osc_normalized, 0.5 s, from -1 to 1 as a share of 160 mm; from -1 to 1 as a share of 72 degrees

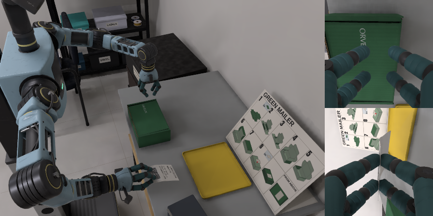R 374 -350 933, 97 12 -23, -23 -3 -97, 0, tips 18 -4 131, 19 7 130, -19 5 131, -19 -7 131. L 487 109 951, 0 1 -100, 100 2 0, 20, tips 18 18 131, 19 -18 131, -19 -18 131, -19 18 131. Base. Camera 254 -968 1815, 20 72 -66, 96 -28 -2

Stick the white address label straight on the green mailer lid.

[0.072, 0.726, 0.009, -0.001, 0.011, -0.033, 1.00, 0.000, 0.000, 0.000, 0.000, 0.000, 0.000, 0.000, 0.000, 0.000, 0.000, 0.000, 0.000, -0.001, -0.006, 0.004, 0.000, 0.000, 0.000, 0.64, 0.000, 0.000, 0.000, 0.000, 0.000, 0.000, 0.000, 0.000, 0.000, 0.000, 0.000, 0.000, 0.000, 0.000, 0.000]
